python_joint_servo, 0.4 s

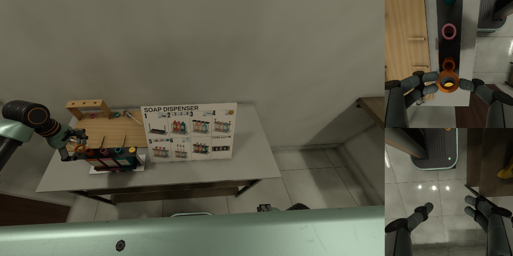R joints -58 31 134 17 -72 22, 129 -303 818, 0 0 -100, 100 0 0, 59, tips 0 -39 145, 12 38 146, -12 38 146. L joints 2 57 109 60 -100 14, 417 444 986, 2 -1 -100, -100 4 -2, 32, tips 0 24 129, 12 -25 130, -12 -25 130. Torso joints 796. Base. Camera 122 -3 1545, 56 -3 -83, -5 -100 0
right.servo_j([-1.012, 0.548, 2.334, 0.290, -1.265, 0.388])
right.gripper.move(0.059)
right.move_thumb(0.000, -0.039, 0.145)
right.move_index(0.012, 0.038, 0.146)
right.move_middle(-0.012, 0.038, 0.146)
left.servo_j([0.029, 1.001, 1.897, 1.040, -1.754, 0.237])
left.gripper.move(0.032)
left.move_thumb(0.000, 0.024, 0.129)
left.move_index(0.012, -0.025, 0.130)
left.move_middle(-0.012, -0.025, 0.130)
torso.move(0.796)
base.move(0.000, 0.000, 0.000)

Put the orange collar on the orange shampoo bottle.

right.servo_j([-1.013, 0.549, 2.334, 0.290, -1.264, 0.389])
right.gripper.move(0.060)
right.move_index(0.012, 0.039, 0.147)
right.move_middle(-0.012, 0.039, 0.147)
left.servo_j([-0.049, 1.042, 1.990, 0.997, -1.662, 0.310])
left.gripper.move(0.017)
left.move_thumb(0.000, 0.021, 0.127)
left.move_index(0.012, -0.022, 0.129)
left.move_middle(-0.012, -0.021, 0.129)
